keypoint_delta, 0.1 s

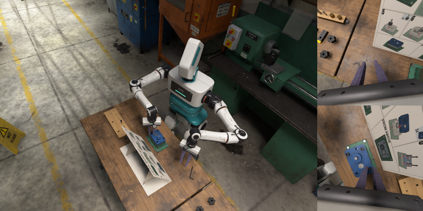R 1 1335 905, 0 100 0, -100 0 -7, 18. L 224 1311 650, -17 94 -29, -86 0 52, 32. Base. Camera 2310, 3 75 66, 100 -4 0

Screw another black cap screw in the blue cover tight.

R500500500494500518506500482 B500500500
